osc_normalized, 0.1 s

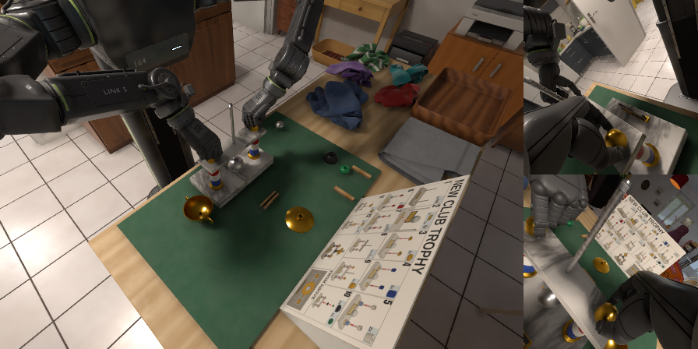R 402 -84 176, -2 1 -100, 98 22 -2, 11, tips 14 24 104, 14 57 105, 5 37 53, -8 35 48, -18 35 43. L 403 87 177, 1 2 -100, 37 93 2, 11, tips 13 -23 104, 12 -56 105, 6 -37 53, -9 -36 47, -18 -35 43. Base. Camera 777 -321 657, -39 47 -79, 74 67 3

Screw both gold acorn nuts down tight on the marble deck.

[0.003, 0.002, -0.005, -0.003, 0.000, -0.295, 1.00, 0.000, 0.000, 0.000, 0.000, 0.000, 0.000, 0.000, 0.000, 0.000, 0.000, 0.006, -0.008, 0.000, 0.000, 0.000, 0.000, 0.000, 0.000, -0.001, 0.003, -0.200, 1.00, 0.000, 0.000, 0.000, 0.000, 0.000, 0.000, 0.000, 0.000, 0.000, 0.000, 0.000, 0.000, 0.000, 0.000, 0.000, 0.000, 0.000, 0.000]
